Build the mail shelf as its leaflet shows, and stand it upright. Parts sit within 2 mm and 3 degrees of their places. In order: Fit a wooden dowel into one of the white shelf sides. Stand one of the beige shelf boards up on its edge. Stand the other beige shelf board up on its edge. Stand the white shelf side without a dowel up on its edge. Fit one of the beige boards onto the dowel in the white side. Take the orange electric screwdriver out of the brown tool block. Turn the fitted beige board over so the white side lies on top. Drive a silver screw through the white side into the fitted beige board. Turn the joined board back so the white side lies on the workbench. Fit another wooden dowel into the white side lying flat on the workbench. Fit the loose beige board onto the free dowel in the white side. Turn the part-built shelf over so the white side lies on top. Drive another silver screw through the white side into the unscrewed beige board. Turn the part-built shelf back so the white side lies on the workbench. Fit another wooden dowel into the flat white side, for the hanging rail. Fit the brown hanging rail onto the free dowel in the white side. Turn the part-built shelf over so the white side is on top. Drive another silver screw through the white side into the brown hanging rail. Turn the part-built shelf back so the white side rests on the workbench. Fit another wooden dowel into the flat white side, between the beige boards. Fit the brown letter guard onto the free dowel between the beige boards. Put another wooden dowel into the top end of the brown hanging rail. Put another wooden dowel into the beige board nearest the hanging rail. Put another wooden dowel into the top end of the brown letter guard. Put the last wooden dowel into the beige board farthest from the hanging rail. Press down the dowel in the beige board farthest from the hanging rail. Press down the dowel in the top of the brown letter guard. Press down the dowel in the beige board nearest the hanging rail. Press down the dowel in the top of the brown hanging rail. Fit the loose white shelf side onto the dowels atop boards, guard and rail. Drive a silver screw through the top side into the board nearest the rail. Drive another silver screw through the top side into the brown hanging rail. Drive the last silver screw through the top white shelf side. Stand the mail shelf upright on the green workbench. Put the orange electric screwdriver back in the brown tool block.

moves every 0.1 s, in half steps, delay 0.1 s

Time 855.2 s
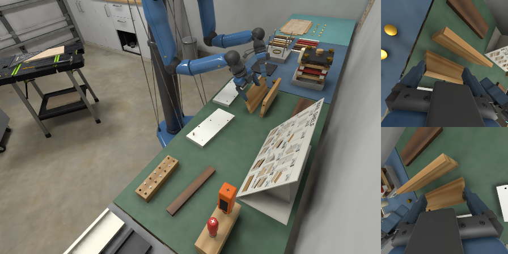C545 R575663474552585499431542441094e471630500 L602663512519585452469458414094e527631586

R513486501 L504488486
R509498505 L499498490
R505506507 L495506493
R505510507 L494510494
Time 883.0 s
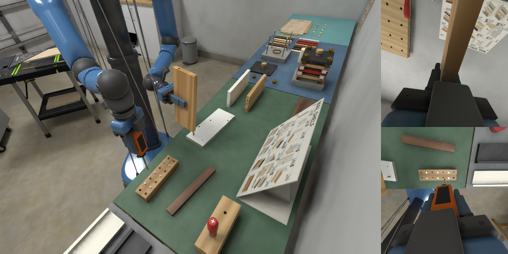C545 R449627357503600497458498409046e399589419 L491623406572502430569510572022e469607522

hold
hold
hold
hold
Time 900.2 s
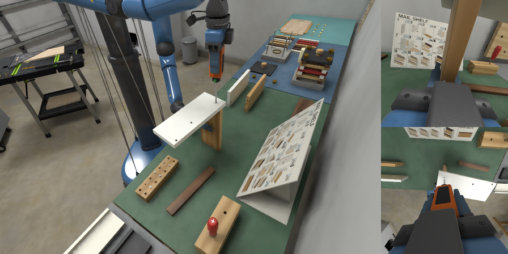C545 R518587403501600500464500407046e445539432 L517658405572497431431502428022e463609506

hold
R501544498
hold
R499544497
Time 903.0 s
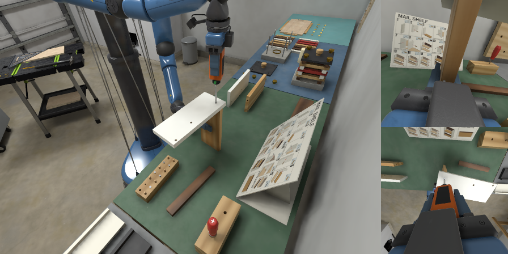C545 R519589403501600500465500406046e445539432 L517658405572497430430502428022e463609506

R501542498
hold
hold
hold
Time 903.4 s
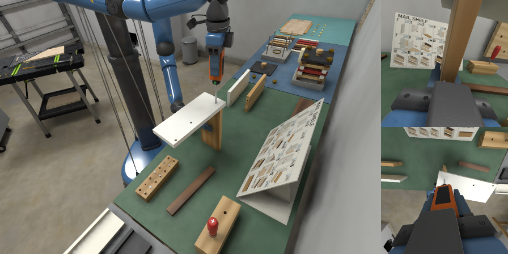C545 R519589403501600500465500406046e445539432 L517658405572497430430502428022e463609506

hold
R501542498
hold
hold
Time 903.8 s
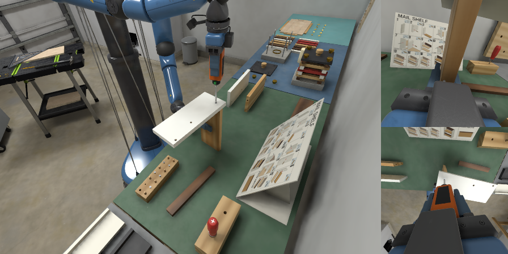C545 R519589403501600500465500406046e445539432 L517658405572497430430502428022e463609506

R502544497
hold
hold
hold
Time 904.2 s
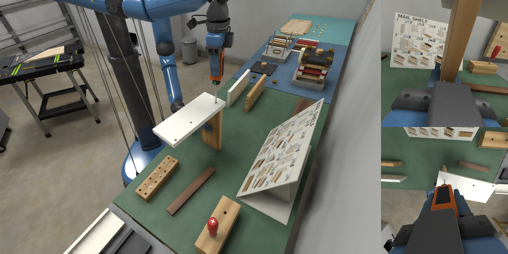C545 R519589403500600500465500406046e445539432 L517658405572497430430502428022e463609506

R501546498
hold
hold
hold
R500520496
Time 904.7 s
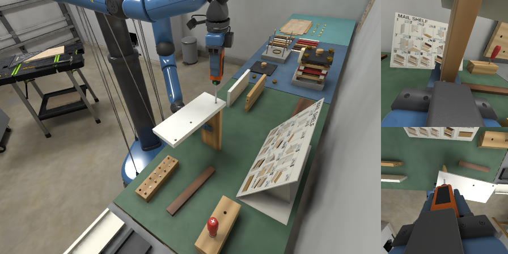C545 R519589403501600500465500406046e445539432 L517658405572497430430502428022e463609506

R499494495
R494470490502506501500
R486456480503506502500 L501498498
R464462451502510504500 L500478500505500499500
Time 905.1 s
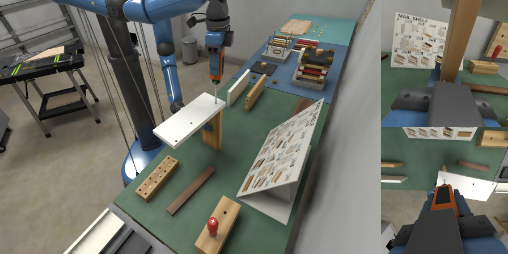C545 R518587402500600500463501407046e444541431 L517658405572498431431502428022e463609507

R440480424503516506500 L499456497513500494500
R429490408505520507500 L495444493522500483500
R425492403503522506500 L492448490535500472500
R424492404501522505500 L490450489541500469500
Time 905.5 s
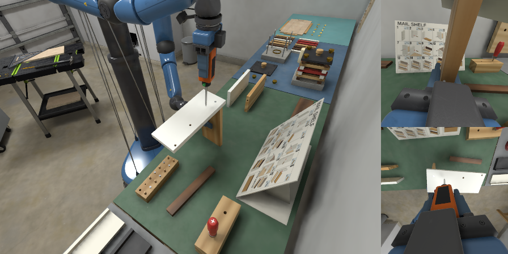C545 R507582387496600504452502412046e440539422 L517651404572502431432517429022e462609512

R424490407500520504500 L491450492543500470500
R425490410501520503500 L492448493542500467500
R422490411499520502500 L492448493542500467500
R420488411499520502500 L492446493543500470500
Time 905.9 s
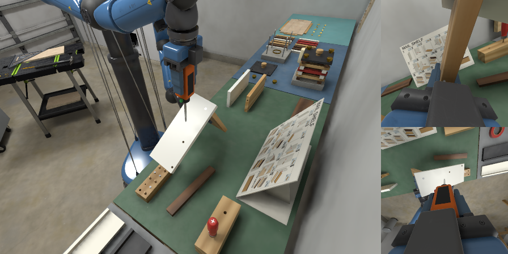C545 R491580365494600506439501421046e432539410 L516641402574508433442558443022e462608516

R418488415498522499500 L492444493543500470500
R417488417497522498500 L491444492542500467500
R414488417497520498500 L491442492542500467500
R412484421497520498500 L492440493541498469500
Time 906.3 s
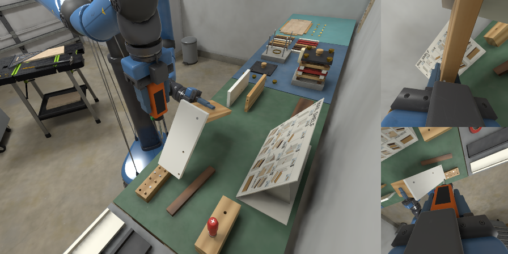C545 R475579348495600506428500431046e423539399 L515632400577513437459585467022e463608515

R412484425495520497500 L494442494541498469500
R411484427493520496500 L495450493541500469500
R412484432493520496500 L494462494543500470500
R426486448495516497500 L494476494543500470500
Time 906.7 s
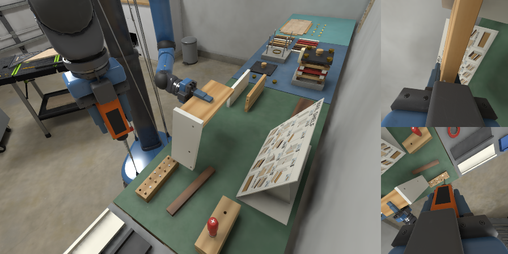C545 R456576329498600503418500443046e411539390 L513620398581515443484599503022e463609512

R447488464494512499500 L495484493542500467500
R475492483 L496492495544498468500
R495496497 L494496494543498470500
R501496503500500500500 L496502495538500474500
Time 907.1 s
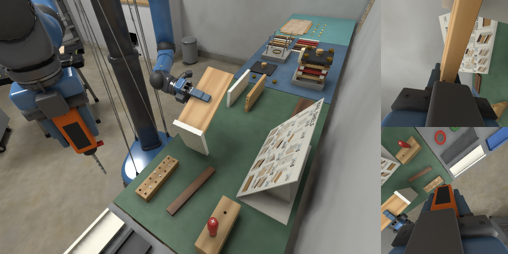C545 R441574318500600499412500453046e405539386 L512615397585514449509592539022e464609506

L498510496533500475500
L495516497528500479500
L495520497523500484500
L495522497522500485500
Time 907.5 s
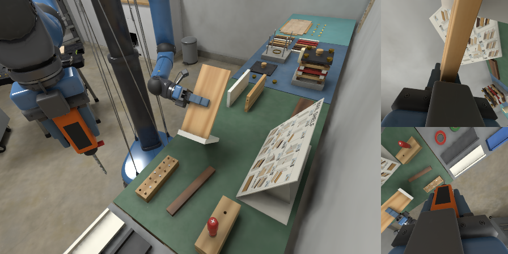C545 R441574318500600499412500453046e405538386 L512618395588510453527569567022e464609502

L497524498522500485500
L497526498522500485500
L497528498522500485500
L497532498522500485500
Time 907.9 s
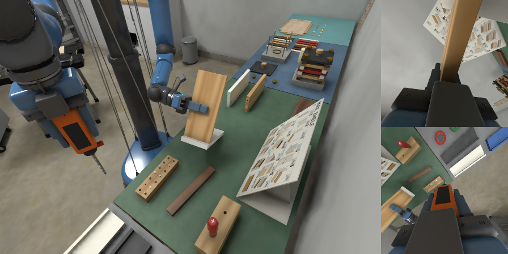C545 R441574318500600499412500453046e405538386 L511624394589508455535552578022e464609500

L497538498522500485500
L497546498526500483500
L495552497528500479500
L495562497531500479500
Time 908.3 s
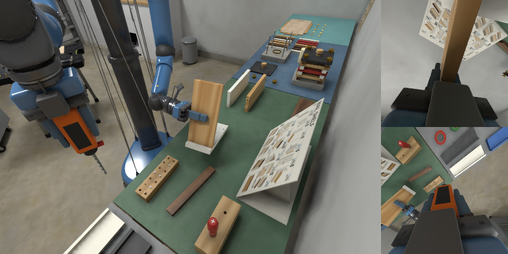C545 R441574318500600499412500453046e405538386 L511632393590505456539535585022e463609495

L496568495533500480500
L497564498528500484500
L497554498520500489500
L497542501511500493500
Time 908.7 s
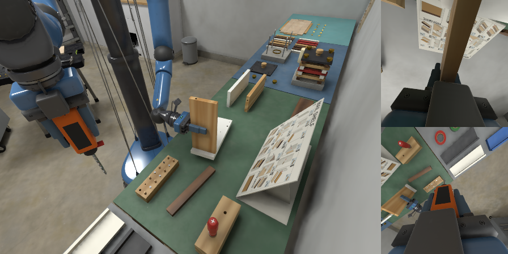C545 R441574318500600499412500453046e405538386 L510647392590500457543508590022e462608486

L499530502
L499516502
hold
hold
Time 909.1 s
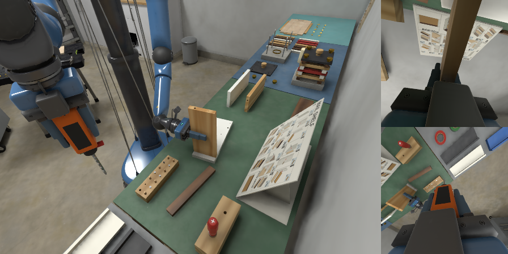C545 R441574318500600499412500453046e405538386 L510656391590499456544500590022e462606480

hold
L501498503499500497500
L499496502500500496518
L499494502
hold
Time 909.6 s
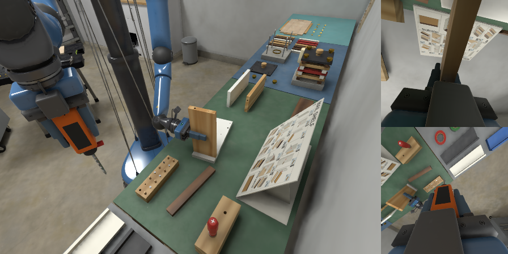C545 R441574318500600499412500453046e405538386 L509656391590499456544500590022e462606480

hold
hold
hold
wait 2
L470500515
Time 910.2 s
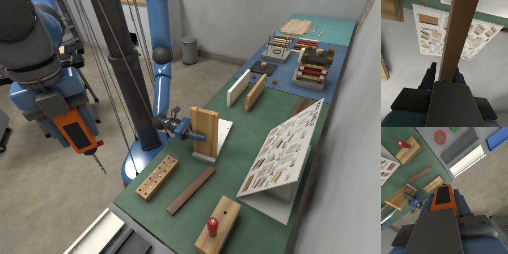C545 R441574318500600499412500453046e405538386 L509655391590498456544499590040e462606479

L439500529
L422502538498498503500
L422504538497496510500
L445512519493490528500
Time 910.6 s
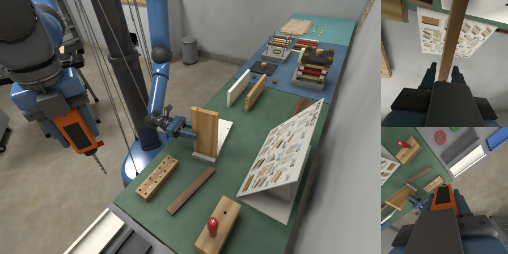C545 R441574318500600499412500453046e405538386 L498656397590499457543500590040e459607484

L470522499488482549480
L482526487485478561500
L481526484484478563500
L480524483485480561500
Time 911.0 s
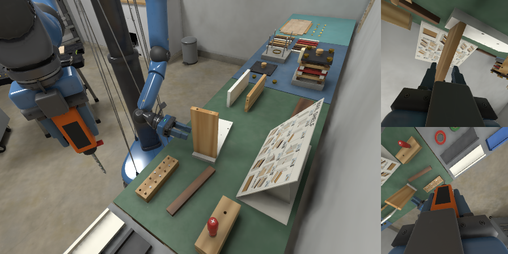C545 R441574319500600499412500453046e405538386 L490659398591520465532516593040e458607485

L477522484485480561500
L476522486485480561500
L476522486487480562500
L474520485487480562500
